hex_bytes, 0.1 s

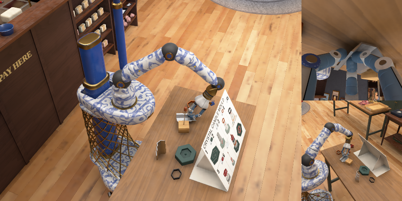R 194 1364 1334, -57 81 -16, -3 -21 -98, 5, tips 0 -17 147, 6 5 146, -5 3 147. Base. Camera 1387, -2 68 73, 100 3 0

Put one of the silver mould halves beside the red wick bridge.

7EA8087E0800800800E8780085A7B379A7BF7808747C0781800800800
